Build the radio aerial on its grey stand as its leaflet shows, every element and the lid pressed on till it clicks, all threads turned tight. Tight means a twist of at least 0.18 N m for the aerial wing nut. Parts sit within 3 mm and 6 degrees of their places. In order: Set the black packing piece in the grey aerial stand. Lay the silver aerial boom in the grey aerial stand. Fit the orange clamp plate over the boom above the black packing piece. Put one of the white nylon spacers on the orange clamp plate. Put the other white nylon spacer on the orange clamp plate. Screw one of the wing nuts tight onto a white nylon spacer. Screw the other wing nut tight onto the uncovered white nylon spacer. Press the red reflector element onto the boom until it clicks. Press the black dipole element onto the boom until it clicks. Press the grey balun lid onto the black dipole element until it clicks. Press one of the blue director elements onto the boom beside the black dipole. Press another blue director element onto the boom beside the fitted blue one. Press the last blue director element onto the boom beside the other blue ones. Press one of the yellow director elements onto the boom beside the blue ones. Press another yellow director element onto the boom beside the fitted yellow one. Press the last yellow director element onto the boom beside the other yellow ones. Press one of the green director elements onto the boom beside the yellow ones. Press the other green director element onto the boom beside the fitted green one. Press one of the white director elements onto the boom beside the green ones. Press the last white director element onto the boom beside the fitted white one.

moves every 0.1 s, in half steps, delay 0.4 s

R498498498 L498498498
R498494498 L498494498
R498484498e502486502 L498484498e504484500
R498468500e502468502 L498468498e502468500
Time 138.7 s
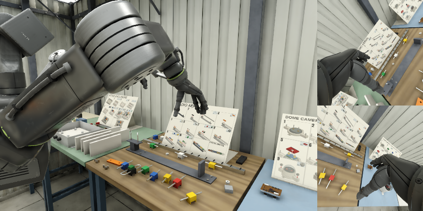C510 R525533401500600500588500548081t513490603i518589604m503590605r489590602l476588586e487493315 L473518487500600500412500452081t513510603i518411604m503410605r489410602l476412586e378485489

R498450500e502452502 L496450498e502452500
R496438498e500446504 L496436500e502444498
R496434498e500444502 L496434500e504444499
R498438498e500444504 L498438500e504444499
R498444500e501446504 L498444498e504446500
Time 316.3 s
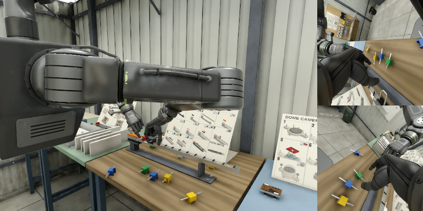C510 R495569435500600500416500554027t513513605i513567605m505536562r492533556l482533550e536509355 L470573460541590513470500595029t513489605i513433606m505464563r492467555l482467550e373517480

L438602466499532476500e473548474
L453590474498524482500
L474570485499514490500
L487552490
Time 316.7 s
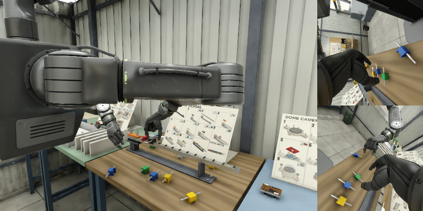C510 R495566435500600499416500554027t513513605i513567605m505536562r492533556l482533550e536508355 L454587450563578500500500600028t513489605i512433606m505464563r492467555l482467550e358527475

L497528496
L499512496
hold
hold
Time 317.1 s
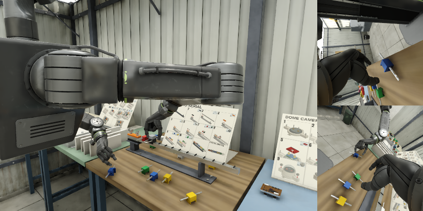C510 R495566435500600499416500554027t513513605i513567605m505536562r492533556l482533550e536508355 L446602446570571490514501599028t513489605i512433606m505464563r492467555l482467550e357533472

hold
hold
hold
L502510498t500495500i500505500
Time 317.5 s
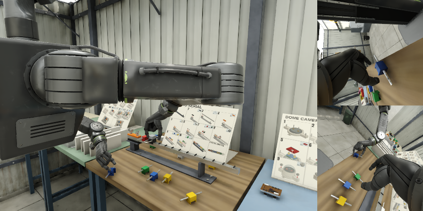C510 R495566435500600499416500554027t513513605i513567605m505536562r492533556l482533550e536508355 L446604446570571490514500599028t513489605i512433606m505464563r492467555l482467550e357534471

L504522497502500498500
L502528496t500495500i500505500
L500526496t500495500i500506500
Lt500495500i500506500
L500508498t500495500i500506500
Lt500495500i500506500
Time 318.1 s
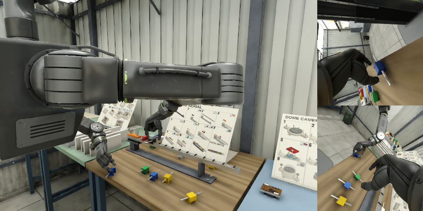C510 R495566435500600499416500554027t513513605i513567605m505536562r492533556l482533550e536508355 L447607446570571490514500599022t513485605i513437606m505464563r492467555l482467550e358536471

Lt500496499i500506499
Lt501490497i502512496m500500498r500499498l500500498
Lt502483495i503518494m500500497r500500497l501500498
Lt502481495i503518494
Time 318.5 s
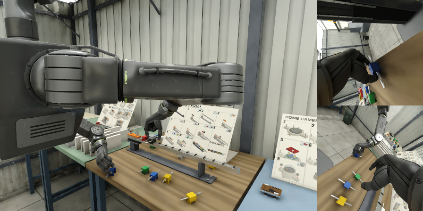C510 R495566435500600499416500554027t513513605i513567605m505536562r492533556l482533550e536508355 L447610446570570490514499599016t512481605i512442606m505464563r492467555l482467550e359537470

L498498498t502481495m500500497r500500498l501499498
Lm500500497r500500498l501500498
L498496498r500500498
L500480498500498502500m500500497r500500498l500500498
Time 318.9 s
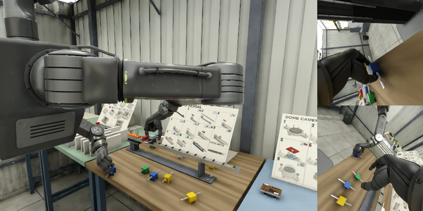C510 R495566435500600499416500554027t513513605i513567605m505536562r492533556l482533550e536508355 L447610446570571490514499599014t512480604i513444605m506464560r492466553l482467548e359537470

L502466498499494506500
L506464497500484514500m500500497r500500498l500500498e500470514
L508474497501474526500
L512484498500464536500
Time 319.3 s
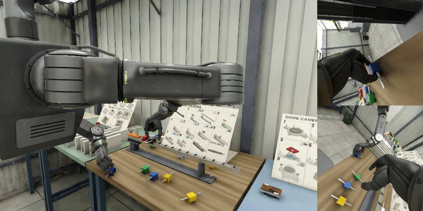C510 R495566435500600499416500554027t513513605i513567605m505536562r492533556l482533550e536508355 L447609446570571491514500599014t512480604i513444605m506463557r492467551l483467546e359537471

L516490498499456544500m500499499r499499499l500499499
L518492498496452548500
L518492498492452547500
L518494500488450549500
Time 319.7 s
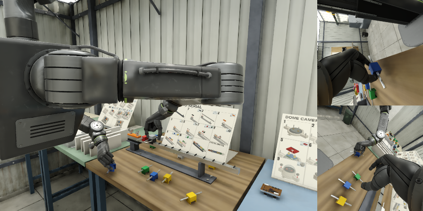C510 R495566435500600499416500554027t513513605i513567605m505536562r492533556l482533550e536508355 L448604446561579499501500600014t512480604i512444605m506463554r492467549l483467544e360532473

L518494500484450548500m500500499r500499499l500499499e554480517
L518496502480450546500e553482515
L518496502476450545500
L518496504472450543500
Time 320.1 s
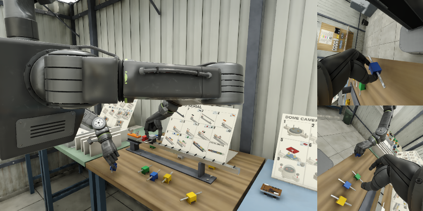C510 R495566435500600499416500554027t513513605i513567605m505536562r492533556l482533550e536508355 L450604446535593510473500596014t512480604i512444605m506463553r491466548l482466544e367527477

L520496504471450541500
L517496506469450538500
L515498506465450536500
L515498508462452532500
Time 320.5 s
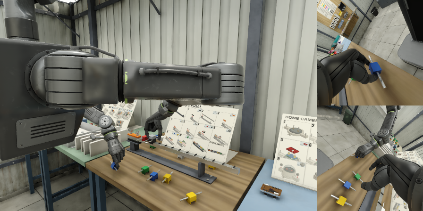C510 R495566435500600499416500554027t513513605i513567605m505536562r492533556l482533550e536508355 L452604447505600503445501584014t512480604i512444605m506463552r492465547l482465543e375525479

L513500508460452529500
L513500508459452525500
L511500507457450523500e503522492
L511500507457452519500
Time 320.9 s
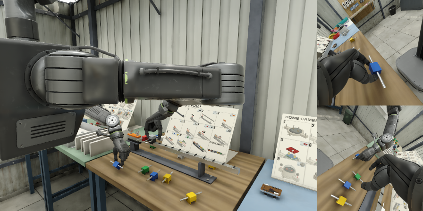C510 R495566435500600499416500554027t513513605i513567605m505536562r492533556l482533550e536508355 L455603448485597481423501563014t512480604i512444605m506463552r492465547l482465543e380527478

L509500509458454515500
L507504507462460511500
L505508505467468508500
L504516502477478505500
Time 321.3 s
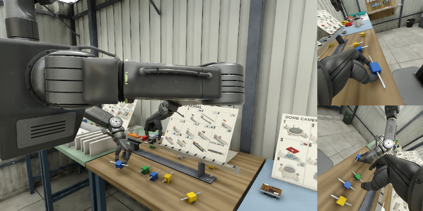C510 R495566435500600499416500554027t513513605i513567605m505536562r492533556l482533550e536508355 L457603448481586452407501538014t512480604i512444605m506463552r492465547l482465543e380530477

L502522498488488502500
L498520498
L498510498500498500500
hold
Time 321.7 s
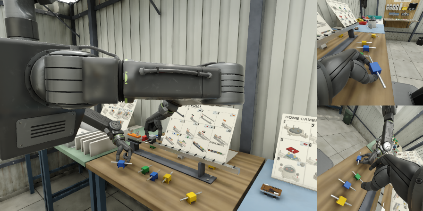C510 R495566435500600499416500554027t513513605i513567605m505536562r492533556l482533550e536508355 L459604449488573432402501518014t512480604i512444605m506463552r492465547l482465543e379536475

hold
hold
hold
hold
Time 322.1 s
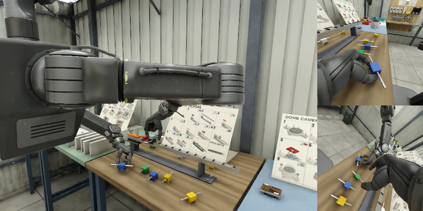C510 R495566435500600499416500554027t513513605i513567605m505536562r492533556l482533550e536508355 L459607449490571431401501515014t512480604i512444605m506463552r492465547l482465543e379538474

L500506498
L500516498
L498522498
L498522498
L498518498
L500512498
hold
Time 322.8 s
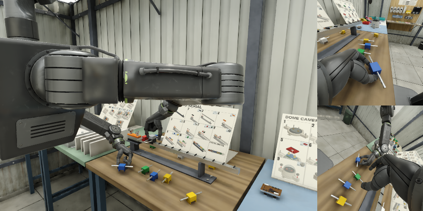C510 R495566435500600499416500554027t513513605i513567605m505536562r492533556l482533550e536508355 L459609449490571431401501516014t512480604i512444605m506463552r492465547l482465543e380539473

hold
hold
R498518498 Lt502485496i502513496r500499500
R498542498 Lt501495499i501504499
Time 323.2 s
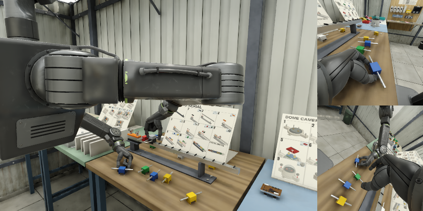C510 R495566435500600499416500554027t513513605i513567605m505536562r492533556l482533550e536508355 L459611449490571431401501516014t512480604i512444605m506463552r492465547l482465543e380541472

R499572496 Lt500501500i500499500r500501500
R499592496 Lt500502500i500499500r500501500
R499612494e488554513 Lt500502500i500499500
R499620496502500498500e484560516 L498496500t500502500i500498500
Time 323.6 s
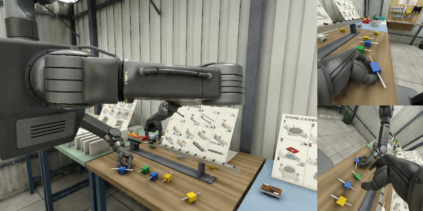C510 R495569435500600499416500554027t513513605i513567605m505536562r492533556l482533550e535509355 L459612449490571431401501515015t513480604i512443605m506463552r492464547l482465543e380541472

R499614496e482560514 L501482510500502500500t500505500i500494500m500500502r500500501l500500501
R499598496e482554512 L501470520502506500500t500507500i500492500m500501505l501502502
R499574496e485542510 L504466519508518497500t500505500r500501505l500502504
R500552496e489528509 L503470508517532496500m500500505r500501504l500501503
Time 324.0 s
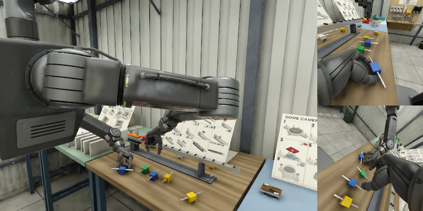C510 R495587435500600499416500554027t513513605i513567605m505536562r492533556l482533550e534518357 L459611449490571431401501515018t513483605i512441605m506463552r492465547l482465543e380541472

R500528498 L502476496523546493500m500500505l500500502e543472513
L501480490525556491500r500500502l501500501
L501482488528560487500m500500503l500500501
R498498498 L502484486528562485500r500500502l500500501
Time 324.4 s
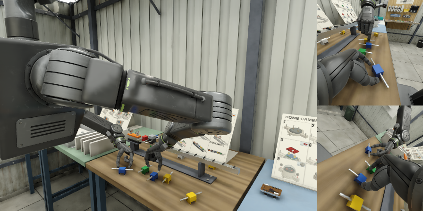C510 R495602434500600500416500554027t513513605i513567605m505536562r492533556l482533550e531526359 L459607452485574435403501524027t513488605i512434605m506464558r492466551l482467546e382537474

L500484484526564483500r500500502l500500501
L498484484525564481500l500500501e538480503
L498484486521564476500r500500502l500500501e534480502
L498484488519562474500r500500501l500500501
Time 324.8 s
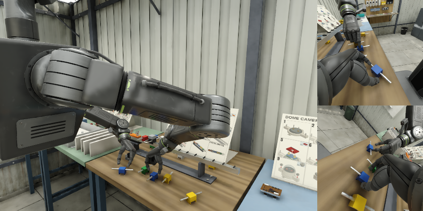C510 R495603434500600500416500554027t513513605i513567605m505536562r492533556l482533550e531527359 L459604451471585455417501556028t513489605i512433605m506463562r492466553l482467547e389533476

L496484485517562474500l501500501
L494486485515562474500l501500501
L496486487512562471500
L495486489510564471500l500500501e512492500
